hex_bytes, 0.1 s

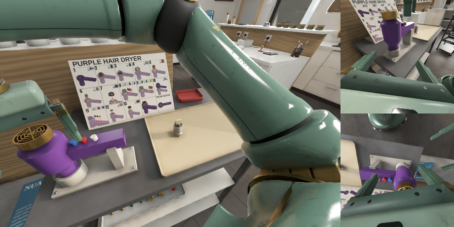R -246 200 134, 0 100 0, -75 0 -67, 110. L -366 291 28, 47 26 84, 80 27 -53, 110. Base. Head -42 39. Camera 409, 0 62 78, 100 0 0

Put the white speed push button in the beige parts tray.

8008008008008008000008097D88298488716FF000800800800800800
